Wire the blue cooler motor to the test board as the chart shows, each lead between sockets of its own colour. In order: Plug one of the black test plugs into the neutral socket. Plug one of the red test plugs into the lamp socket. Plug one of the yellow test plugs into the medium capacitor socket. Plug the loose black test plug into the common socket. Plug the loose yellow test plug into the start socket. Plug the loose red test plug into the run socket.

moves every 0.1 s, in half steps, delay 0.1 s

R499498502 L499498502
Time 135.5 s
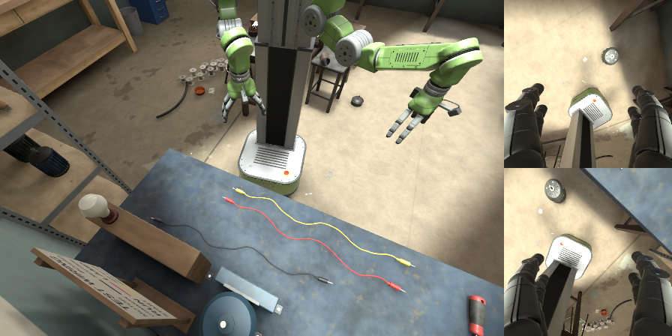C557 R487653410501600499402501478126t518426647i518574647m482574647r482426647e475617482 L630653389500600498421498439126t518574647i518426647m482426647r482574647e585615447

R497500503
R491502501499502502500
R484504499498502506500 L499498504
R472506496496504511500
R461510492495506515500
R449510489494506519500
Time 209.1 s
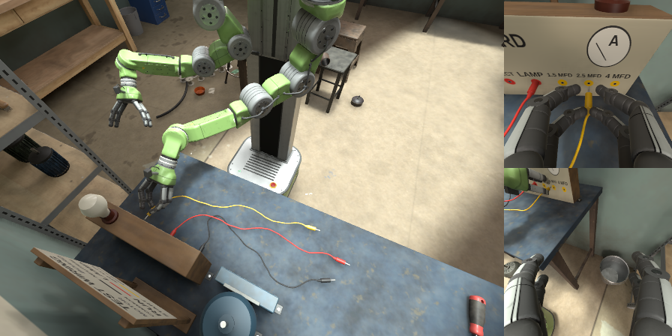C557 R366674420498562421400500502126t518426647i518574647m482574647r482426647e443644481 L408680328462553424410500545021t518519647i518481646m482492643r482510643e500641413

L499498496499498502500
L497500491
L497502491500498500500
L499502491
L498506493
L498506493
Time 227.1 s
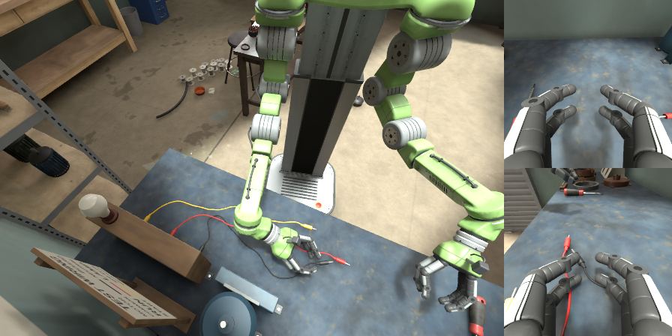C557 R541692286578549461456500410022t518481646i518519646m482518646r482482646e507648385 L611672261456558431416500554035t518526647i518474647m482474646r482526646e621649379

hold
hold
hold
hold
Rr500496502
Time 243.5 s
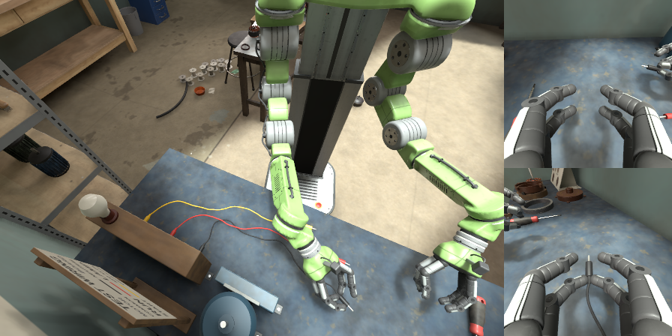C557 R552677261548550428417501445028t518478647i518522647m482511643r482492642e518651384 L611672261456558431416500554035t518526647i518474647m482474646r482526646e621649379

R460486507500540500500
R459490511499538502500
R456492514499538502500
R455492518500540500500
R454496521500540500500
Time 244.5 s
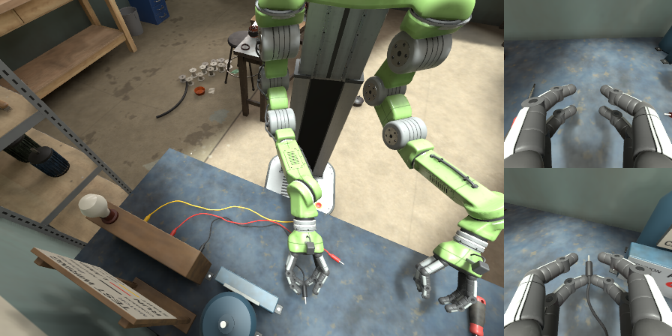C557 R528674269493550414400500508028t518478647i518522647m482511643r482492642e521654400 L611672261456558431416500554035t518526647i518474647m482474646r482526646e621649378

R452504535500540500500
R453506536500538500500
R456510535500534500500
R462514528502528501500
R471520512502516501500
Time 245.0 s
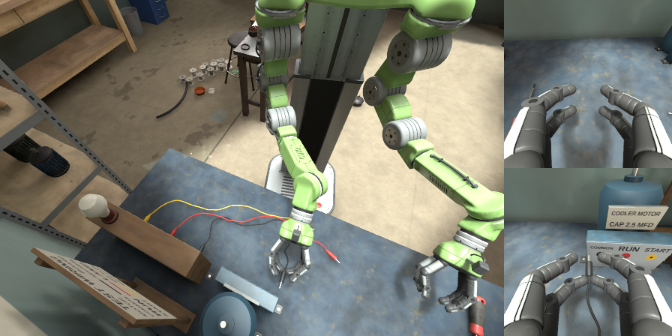C557 R515676278466550420408501540028t518478647i518522647m482511643r482492642e521656403 L611672261456558431416500554035t518526647i518474647m482474646r482526646e621649378

R480522498
R487516494500502500500
R493508496
hold
hold
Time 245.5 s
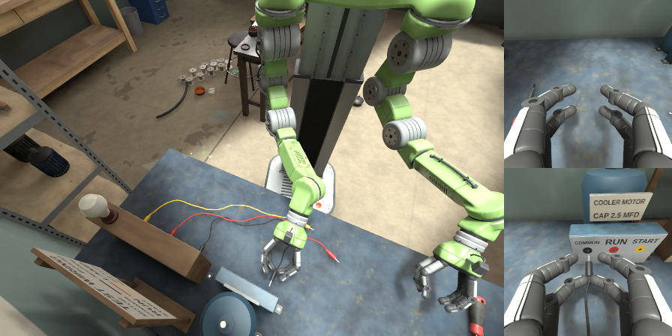C557 R511680277462550423410500544028t518478647i518522647m482511643r482492642e521656402 L611672261456558431416500554035t518526647i518474647m482474646r482526646e621649378

R499498502
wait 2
R501496498
R499494496
R498494493
R498496493
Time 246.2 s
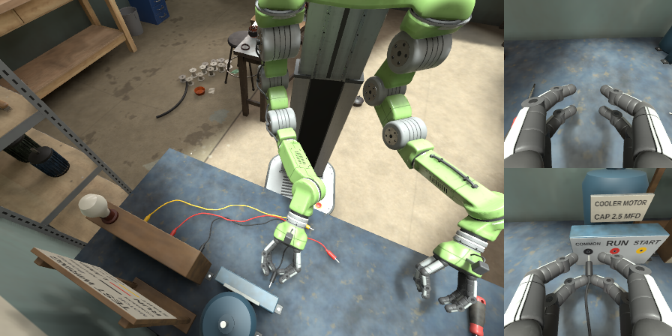C557 R511680276462550423410500544028t518478647i518522647m482511643r482492642e521656400 L611672261456558431416500554035t518526647i518474647m482474646r482526646e621649378

R498500493
R495504494
R494504494
R495504494
R495506494
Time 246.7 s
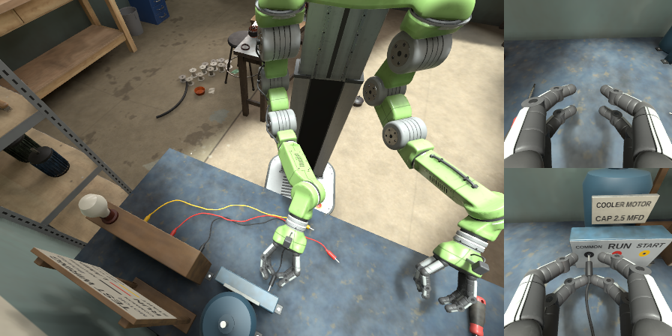C557 R511680274462550423410500544028t518478647i518522647m482511643r482492642e521656398 L611672261456558431416500554035t518526647i518474647m482474646r482526646e621649379

R495504494
R494498494
R494494492
R493494489
R491496487
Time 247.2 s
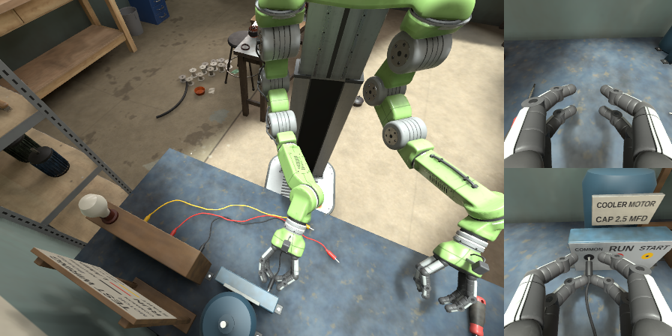C557 R510681272462551423410500544028t518478647i518522647m482511643r482492642e521655396 L611672261456558431416500554035t518526647i518474647m482474646r482526646e621649379

R490498484
R490496484
R489496482
R489498482
R491496483
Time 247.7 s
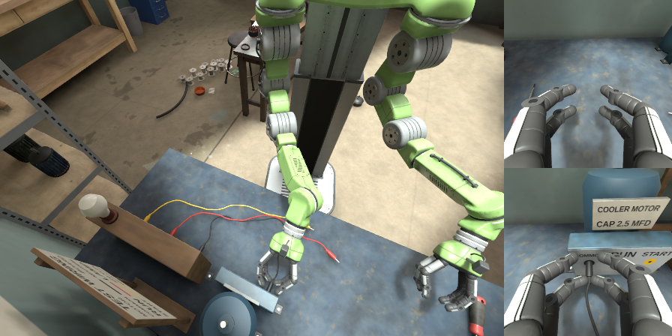C557 R508681270462551423410500544028t518478647i518522646m482511642r482492642e521654394 L612672262456557431416500554035t518526647i518474647m482474646r482526646e621649378

R490496484
R494496492
R498496499
R501496504
R503498509
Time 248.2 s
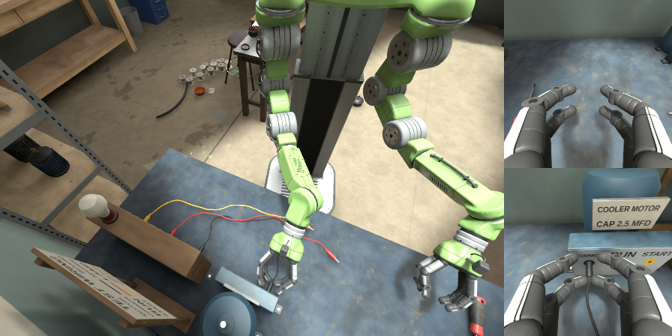C557 R508681270462551423410500545028t518478647i518522647m482511642r482492642e521655394 L611672261456558431416500554035t518526647i518474647m482474646r482526646e621649378

hold
R502496507
hold
hold
hold
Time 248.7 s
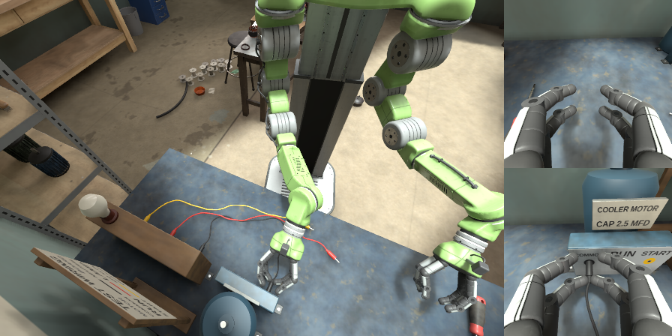C557 R509681270462550422410500544028t518478647i518523647m482511642r482492642e521655395 L611672261456558431416500554035t518526647i518474647m482474646r482526646e621649379

Rt500496500i500503500m500517505r500479505
Rm500520505r500475506
Rm500523505r500472506
Rm500509502r500490502
R499492504m500499500r500502500
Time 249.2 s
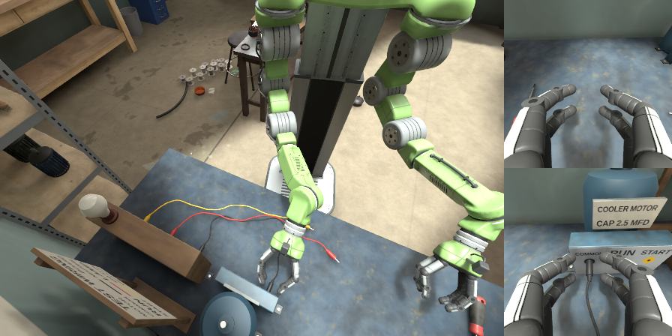C557 R509680271462550422410500544035t518474647i518525647m482531647r482468648e521655396 L612672261456558431416500554035t518526647i518474647m482474646r482526646e621649379

R500480506m500495499r500506499
R509464513500494500500
R520448523500486500500
R530450526500478500500
R538466518500470500500r500501500
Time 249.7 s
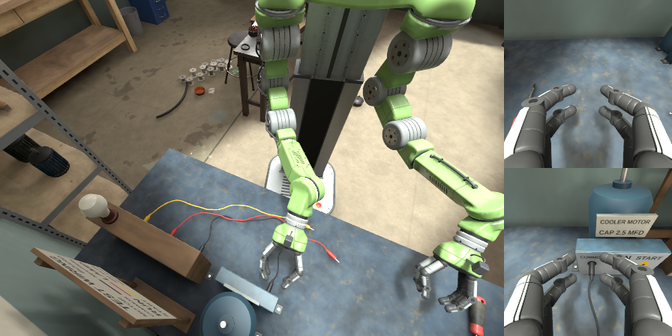C557 R513671274469550419407500536035t518474647i518525647m482526647r482474647e521654400 L611672261456558431416500554035t518526647i518474647m482474646r482526646e621649379

R538482512500464500500
R539490510500460500500
R535494515501460498500
R533496521501462498500
R530498526500462500500
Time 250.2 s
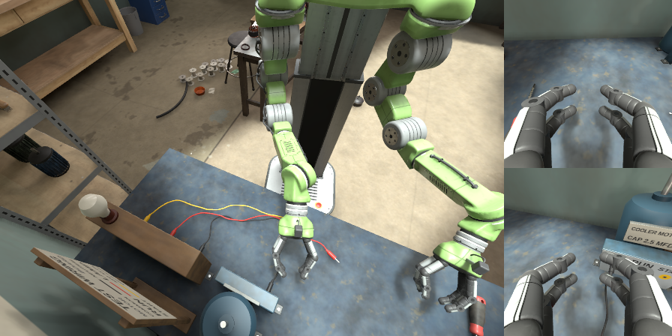C557 R524669278498551414400500503035t518474647i518525647m482526646r482475647e518654407 L611672261456558431416500554035t518526647i518474647m482474646r482526646e621649378

R528502532500462500500
R525504535500460500500
R521506540502460501500
R518506543502460501500
R516508549501460498500
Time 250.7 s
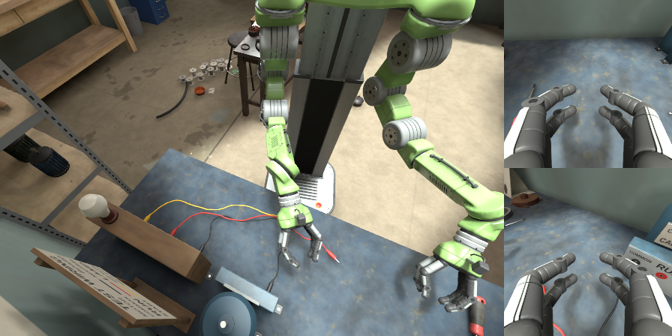C557 R531670287527552419405500468035t518474647i518525647m482526646r482475647e516655413 L611672261456558431416500554035t518526647i518474647m482474646r482526646e621649378

R513510552501460498500
R510512555502460501500
R510512557500462500500
R509516561500462500500
R506518562502460501500
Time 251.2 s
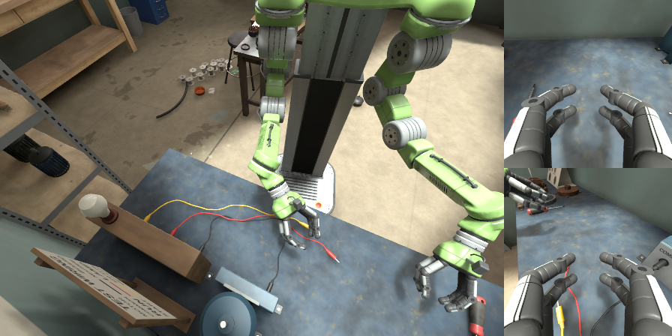C557 R536673303556551434424499435035t518474647i518525647m482526646r482475647e515656419 L611672261456558431416500554035t518526647i518474647m482474646r482526646e621649378

R506518562502460501500
R504520562502462501500
R501524559502464501500
R500530548502472501500
R501536532502482501500
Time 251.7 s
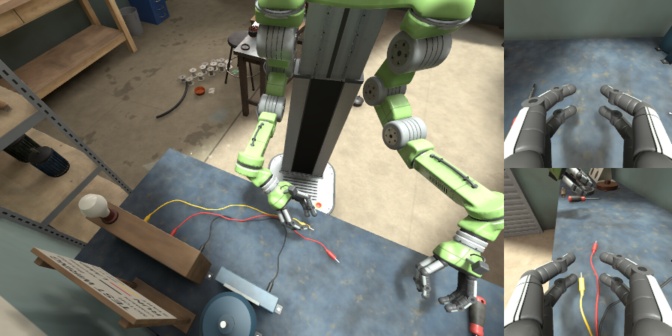C557 R537678317571551452445499417035t518474647i518525647m482526646r482475647e514656420 L611672261456558431416500554035t518526647i518474647m482474646r482526646e621649378

R501534517502490501500
R500520506
R501508502
hold
hold
